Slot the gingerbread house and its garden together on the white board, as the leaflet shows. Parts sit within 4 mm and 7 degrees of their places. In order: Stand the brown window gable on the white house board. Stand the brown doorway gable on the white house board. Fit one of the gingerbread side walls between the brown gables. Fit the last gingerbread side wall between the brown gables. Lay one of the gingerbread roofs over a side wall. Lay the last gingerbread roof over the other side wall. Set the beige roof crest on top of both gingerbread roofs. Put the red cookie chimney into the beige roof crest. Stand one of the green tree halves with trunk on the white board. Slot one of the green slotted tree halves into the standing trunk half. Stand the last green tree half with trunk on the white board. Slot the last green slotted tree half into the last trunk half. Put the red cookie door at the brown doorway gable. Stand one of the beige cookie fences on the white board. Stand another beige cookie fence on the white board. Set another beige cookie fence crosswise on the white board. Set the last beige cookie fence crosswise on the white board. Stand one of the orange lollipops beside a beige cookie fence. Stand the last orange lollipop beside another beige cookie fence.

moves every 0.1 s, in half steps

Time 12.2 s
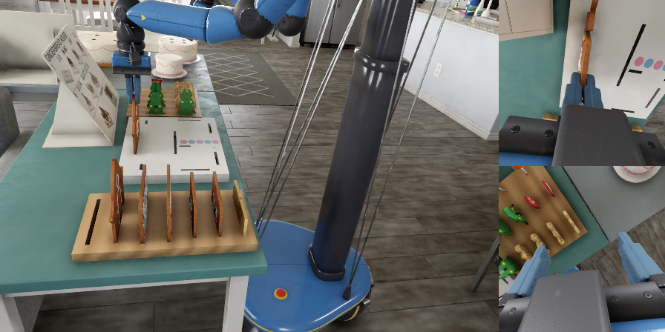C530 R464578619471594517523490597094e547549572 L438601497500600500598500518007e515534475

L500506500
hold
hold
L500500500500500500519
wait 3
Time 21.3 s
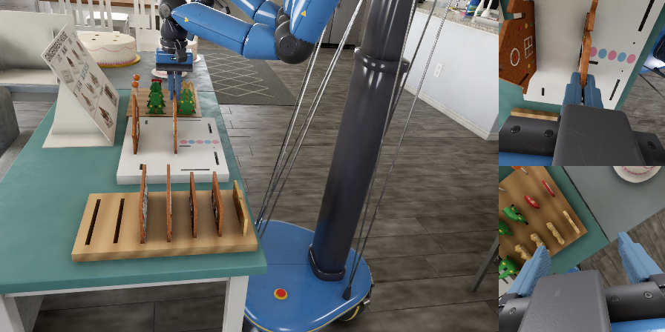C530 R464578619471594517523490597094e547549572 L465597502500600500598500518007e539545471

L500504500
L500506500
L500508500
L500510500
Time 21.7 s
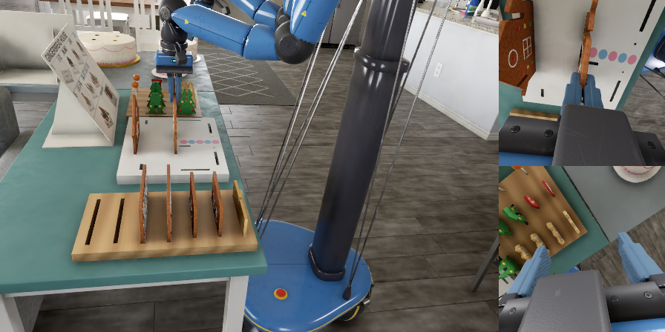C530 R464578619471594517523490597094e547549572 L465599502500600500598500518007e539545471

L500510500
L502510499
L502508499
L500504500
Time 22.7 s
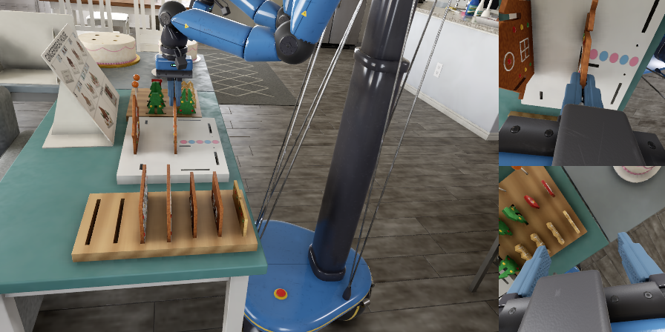C530 R464578619471594517523490597094e547549572 L465602502500600500598500518007e539545471

hold
hold
L502498495
L506488472
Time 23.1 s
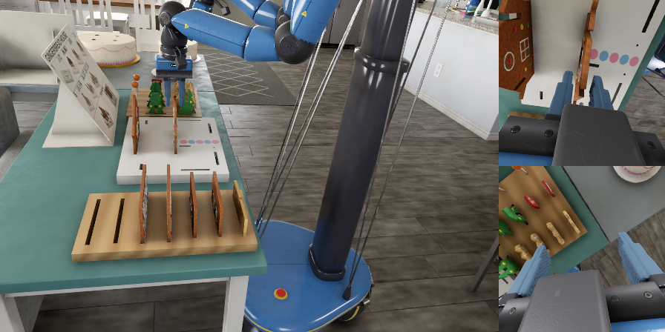C530 R464578619471594517523490597094e547549572 L465602502500600500598500518026e539545471

L510476444
L514476421
L519482407498500501500
L523492401
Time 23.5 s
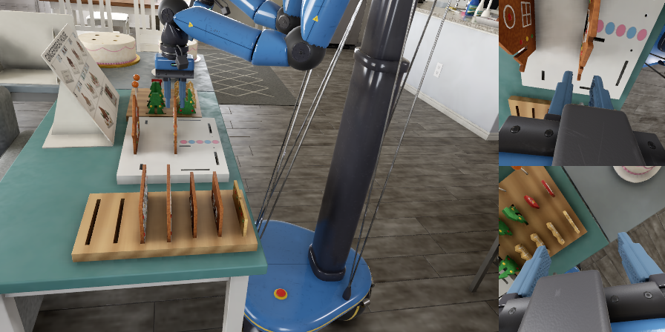C530 R464578619471594517523490597094e547549572 L468597485500600500598500518026e545547465

L525500398
L528508397
L530514396
L532518395
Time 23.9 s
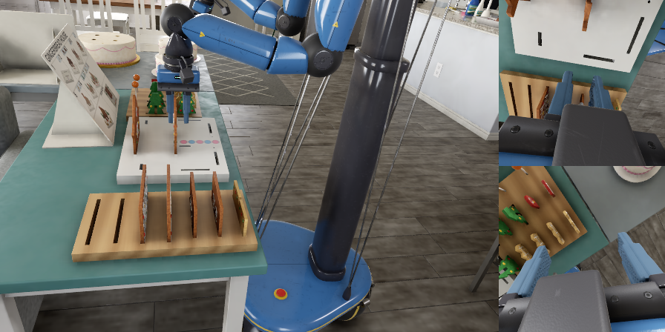C530 R464578619471594517523490597094e547549572 L474598463500600500598500518026e554549461

L532522395
L531524398
L532526401
L530526407
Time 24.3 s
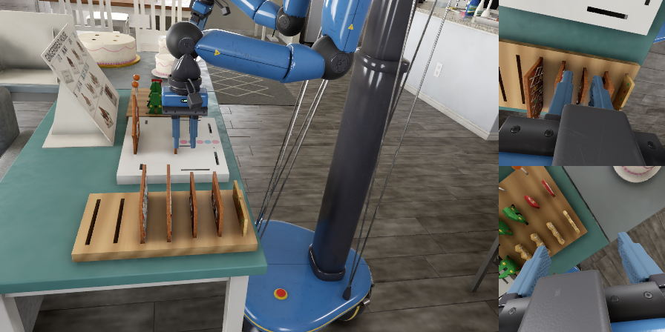C530 R464578619471594517523490597094e547549572 L482603440500600500598500518026e559549459

L529526414
L525526421
L522522431
L519518443
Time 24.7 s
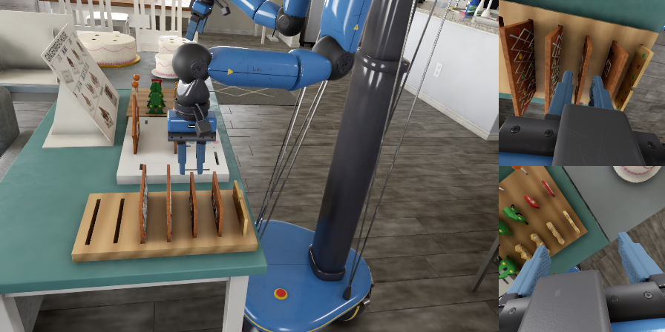C530 R464578619471594517523490597094e547549572 L488609423500600500598500518026e559549458

L515516456500500500500
L508510476
L502506493
L500504500
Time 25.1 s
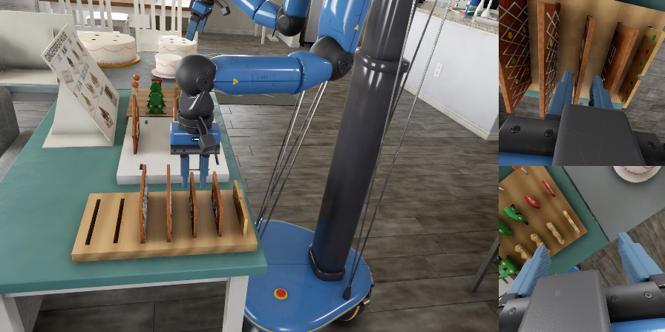C530 R464578619471594517523490597094e547549572 L490611417500600501598500518026e558549457

hold
hold
L500514500
L500528500
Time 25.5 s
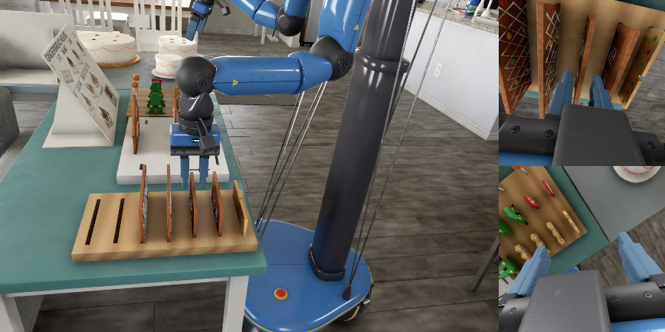C530 R464578619471594517523490597094e547549572 L490613417500600500598500518026e558549457

L501532502
L498528501
L500520500
L500512500
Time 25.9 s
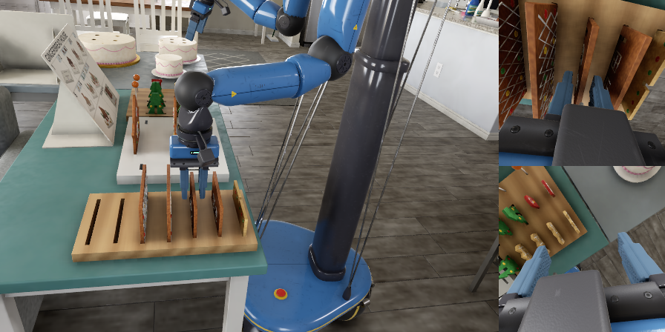C530 R464578619471594517523490597094e547549572 L489619417500600500598500518026e557549457

hold
hold
L500500500500500500482
hold
hold
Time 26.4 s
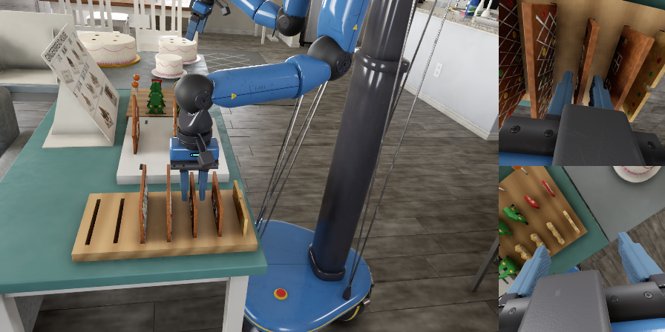C530 R464578619471594517523490597094e547549572 L489620417500600500598500518026e557549457

hold
hold
hold
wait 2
L503486501
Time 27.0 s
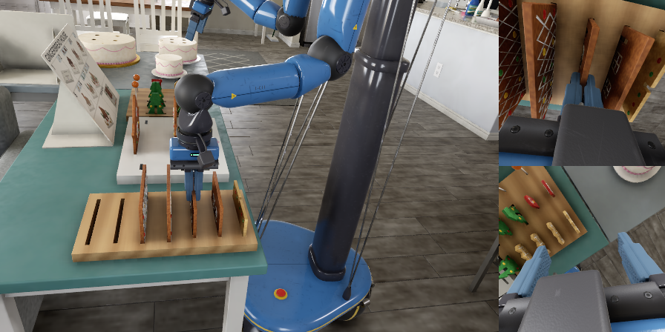C530 R464578619471594517523490597094e547549572 L489620417500600500598500518007e557549457

L503472501
L500458500
L497448503500498500500
L489444521502490499500
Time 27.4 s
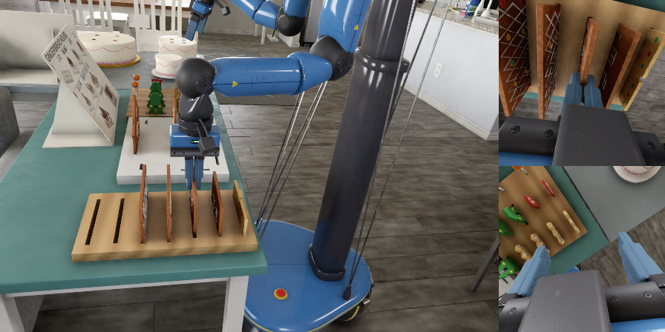C530 R464578619471594517523490597094e547549572 L489613417500600500598500518007e558549458

L478444543503482501500
L468446562503474501500
L461448575503468501500
L455450582503464501500
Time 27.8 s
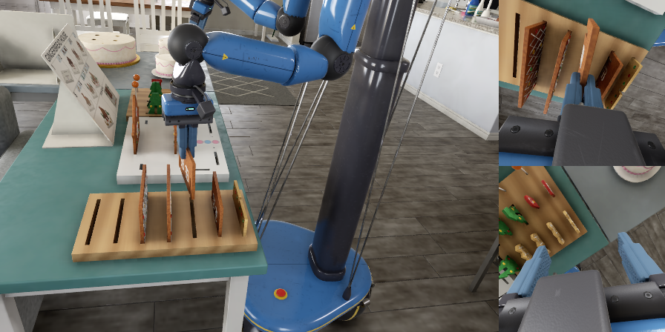C530 R464578619471594517523490597094e547549572 L484601428499600502594500534007e557549458

L452454585504462500500
L446456588505462502500
L443458589505462502500
L443462589505462502500
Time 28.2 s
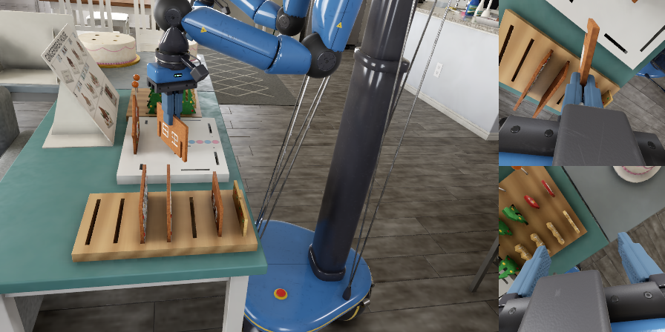C530 R464578619471594517523490597094e547549572 L471589449497600503579500562007e550548459

L442464587504462505500
L441464590504462505500
L443464589505462502500
L443466591505462502500
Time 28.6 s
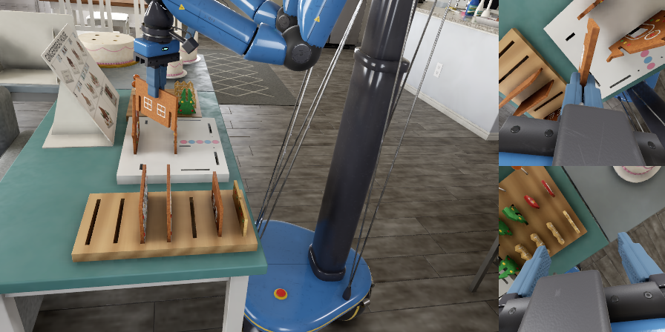C530 R464578619471594517523490597094e547549572 L460583466493600504560501580007e539546462

L446468592504462500500
L449470595504462499500
L454474595504462499500
L464484594502462499500
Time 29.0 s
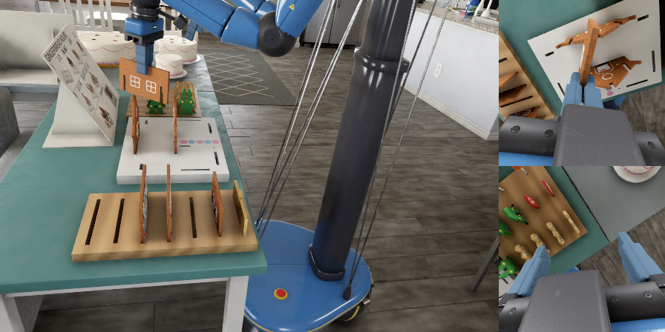C530 R464578619471594517523490597094e547549572 L447575490493600504531498595007e526541470

L472492588501462497500
L484504579502462495500
L497518568502464493500
L511534551500466494500
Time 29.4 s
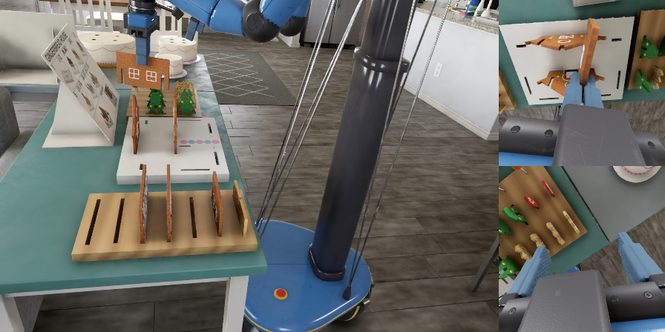C530 R464578619471594517523490597094e547549572 L443577508496600503503497600007e519535478

L523544536498470494500
L530546521498476494500
L527542509499482496500
L518528502499490498500
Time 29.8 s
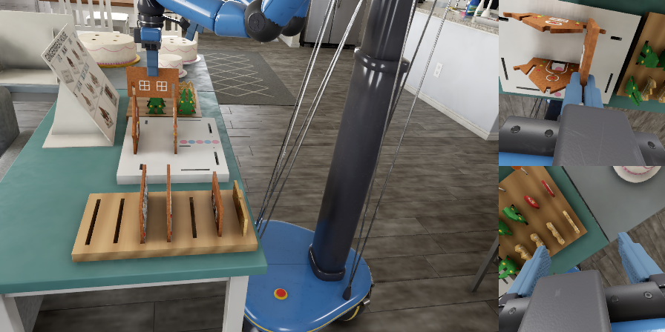C530 R464578619471594517523490597094e547549572 L449587513499600500483500599007e521536480

L506512500
hold
L500500500
hold
hold
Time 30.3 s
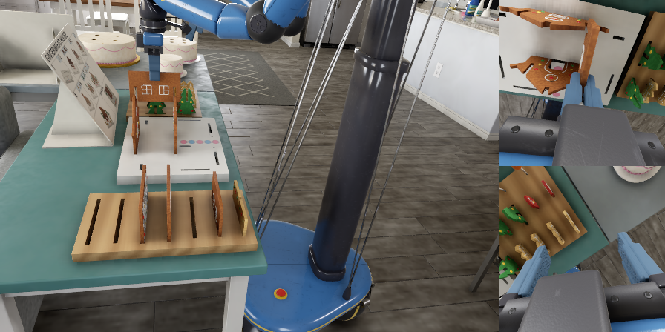C530 R464578619471594517523490597094e547549572 L449588513500600500482500598007e522537480

L500500500
L500504500
L500508500
L500510500
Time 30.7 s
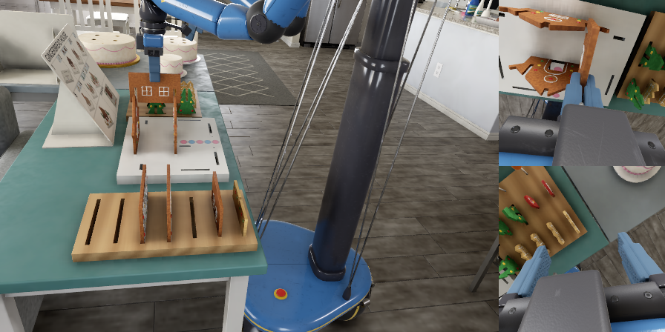C530 R464578619471594517523490597094e547549572 L449590513500600500482500598007e522537480

L500510500
L500510500
L502510499
L502510499
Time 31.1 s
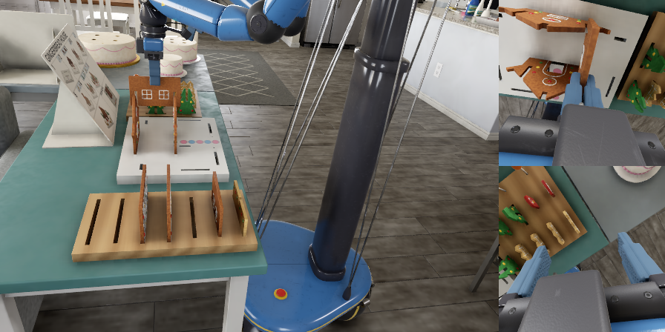C530 R464578619471594517523490597094e547549572 L449592513500600500482500598007e522537480

L500510500
L500510500
L500510500
L500510500
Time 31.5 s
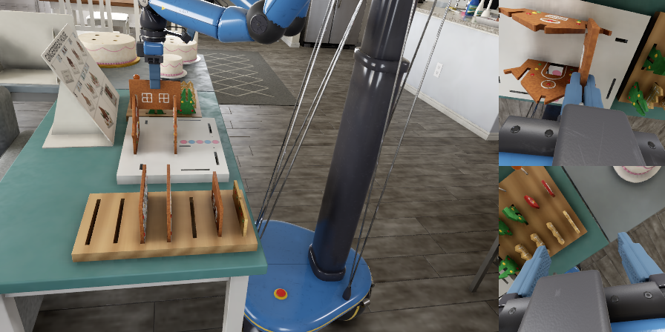C530 R464578619471594517523490597094e547549572 L449595513500600500482500598007e522537480

L500510500
L502510499
L502510499
L500510500
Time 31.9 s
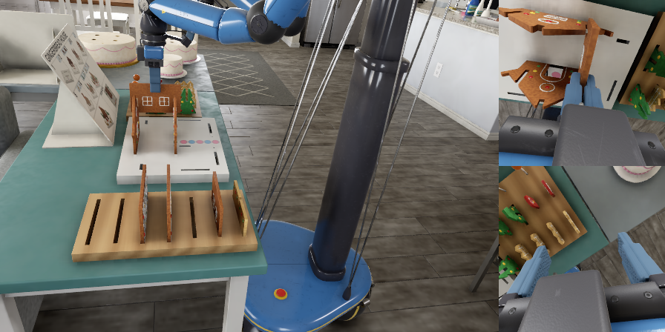C530 R464578619471594517523490597094e547549572 L449597513500600500482500598007e522537479

L500510500
L500510500
L500510500
L500510500
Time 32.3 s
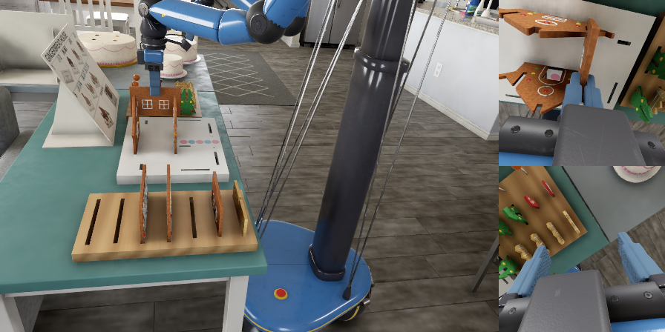C530 R464578619471594517523490597094e547549572 L449600513500600500482500598007e522537480

L502510499
L502508499
L500504500
L500504500
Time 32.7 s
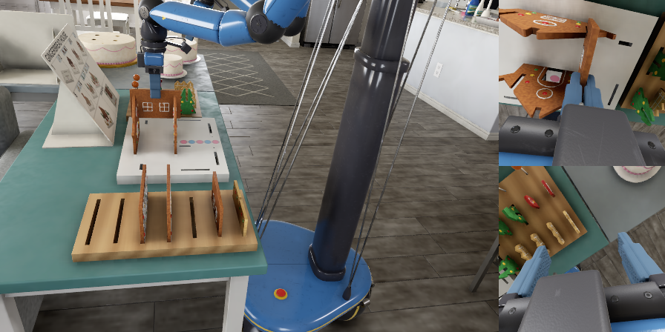C530 R464578619471594517523490597094e547549572 L449602513500600500482500598007e522537480

L500504500
L500504500
L500506500
L500506500
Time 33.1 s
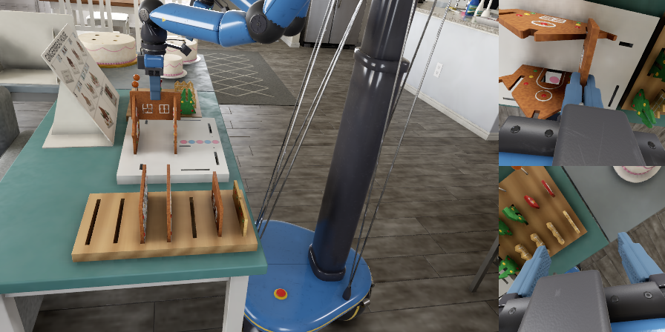C530 R464578619471594517523490597094e547549572 L449603513500600500482500598007e522537480

L500504500
L500504500
L500504500
L500506500
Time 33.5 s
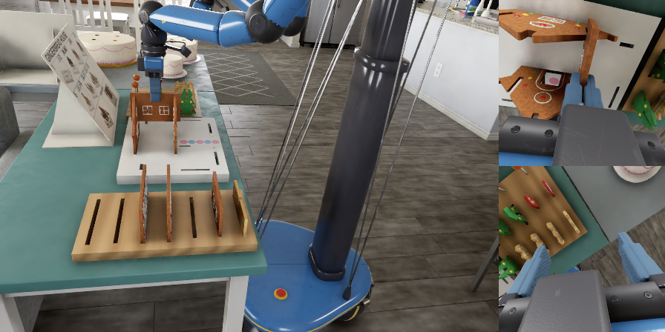C530 R464578619471594517523490597094e547549572 L449604513500600500482500598007e522537480

L500508500
L500510500
L500510500
L502510499
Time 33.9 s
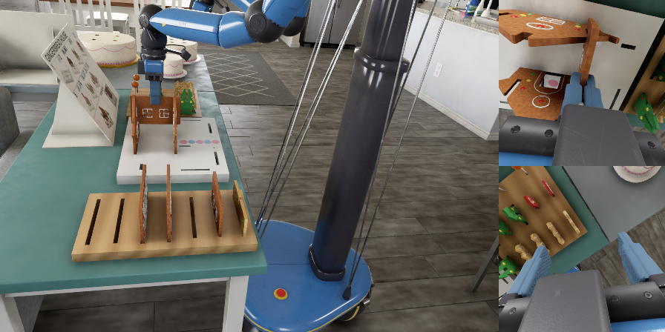C530 R464578619471594517523490597094e547549572 L449607513500600500482500598007e521537480

L500510500
L500510500
L500510500
L503510501
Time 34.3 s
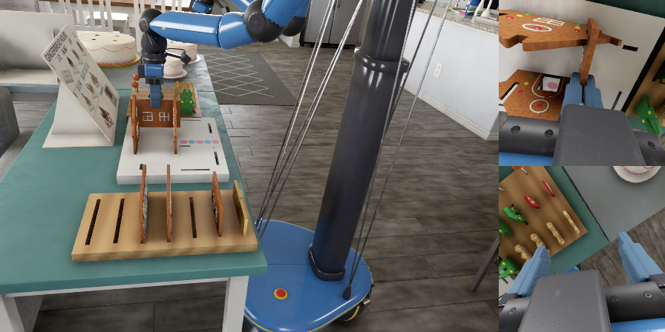C530 R464578619471594517523490597094e547549572 L449609513500600500482500598007e521536480

L501510502
L500510500
L500510500
L500510500
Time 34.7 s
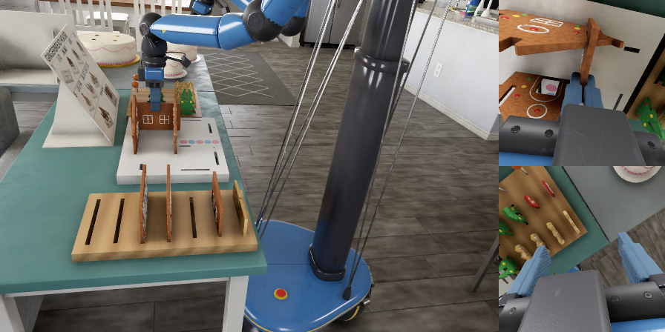C530 R464578619471594517523490597094e547549572 L449612513500600500482500598007e521536480

L500510500
L502510499
L502510499
L500510500
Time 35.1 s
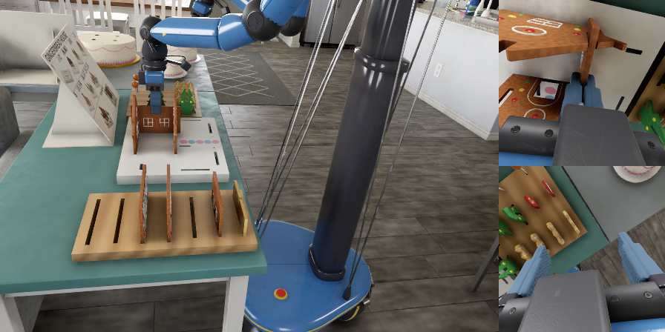C530 R464578619471594517523490597094e547549572 L449614513500600500482500598007e520536480

L500506500
hold
hold
L500500500500500500519
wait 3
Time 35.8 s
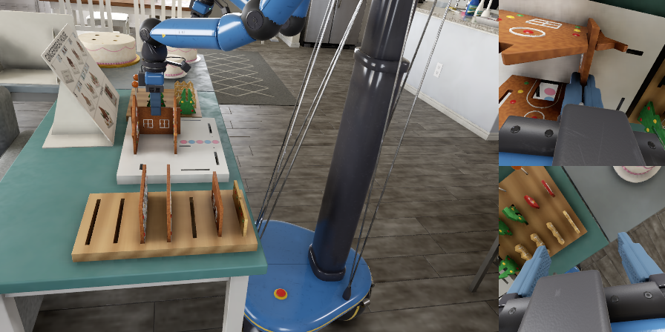C530 R464578619471594517523490597094e547549572 L449615513500600500482500598007e520535481

hold
hold
L500492500500498500500
L501466502501490502500
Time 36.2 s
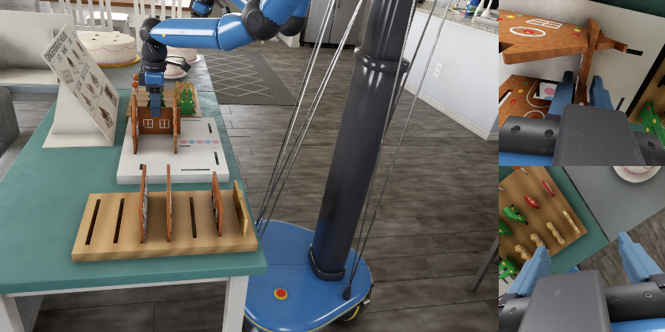C530 R464578619471594517523490597094e547549572 L449614513500600500481500598026e520535481

L501444497501482502500
L507442484499476503500
L513448467497470503500
L521460449497466503500
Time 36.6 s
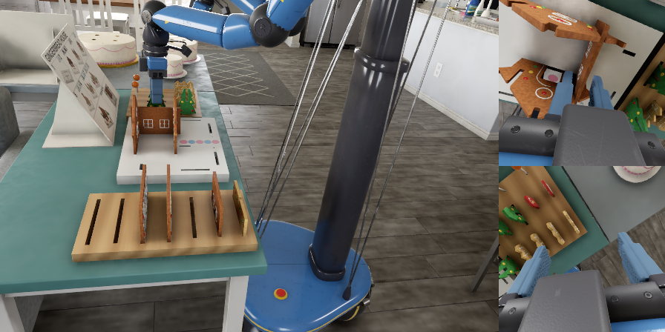C530 R464578619471594517523490597094e547549572 L451602510497600500464499593026e525539478

L524470435496462501500
L532480423496462501500
L539488414494462502500
L546494409494462500500
